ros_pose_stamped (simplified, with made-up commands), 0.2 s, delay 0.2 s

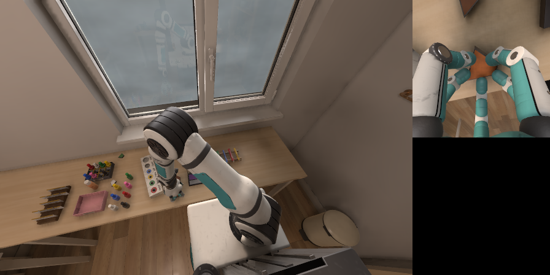R 325 298 22, 0 0 -100, -95 -30 0, 31, tips 0 -25 144, 22 -7 145, 15 20 145, -12 17 145, -22 -10 145. Base. Camera 16 173 907, 62 -14 -77, -21 -98 0
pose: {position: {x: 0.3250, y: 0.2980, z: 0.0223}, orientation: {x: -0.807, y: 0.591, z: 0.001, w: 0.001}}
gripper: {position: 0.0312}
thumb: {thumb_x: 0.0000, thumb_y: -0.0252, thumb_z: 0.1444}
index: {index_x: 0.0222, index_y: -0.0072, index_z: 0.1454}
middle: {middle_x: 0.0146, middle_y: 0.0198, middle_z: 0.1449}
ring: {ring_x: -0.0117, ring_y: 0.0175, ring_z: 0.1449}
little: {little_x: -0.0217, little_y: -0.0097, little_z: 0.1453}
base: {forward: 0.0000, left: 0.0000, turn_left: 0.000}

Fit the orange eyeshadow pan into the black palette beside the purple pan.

pose: {position: {x: 0.3256, y: 0.2982, z: 0.0294}, orientation: {x: -0.806, y: 0.591, z: 0.001, w: 0.002}}
gripper: {position: 0.0162}
thumb: {thumb_x: 0.0000, thumb_y: -0.0228, thumb_z: 0.1435}
index: {index_x: 0.0141, index_y: -0.0045, index_z: 0.1417}
middle: {middle_x: 0.0106, middle_y: 0.0138, middle_z: 0.1419}
ring: {ring_x: -0.0079, ring_y: 0.0107, ring_z: 0.1410}
little: {little_x: -0.0140, little_y: -0.0044, little_z: 0.1413}
